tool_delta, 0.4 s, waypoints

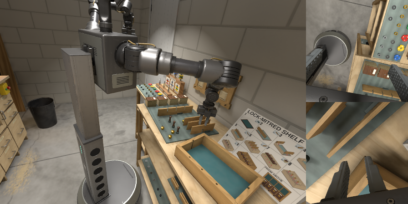R 378 532 759, 0 100 0, 98 0 -19, 27. L -212 147 1368, 0 100 0, 94 0 35, 110. Base. Camera 1519, 4 47 88, 100 -8 0

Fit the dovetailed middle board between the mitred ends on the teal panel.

R610421502500500554500 L500500500 B500500500
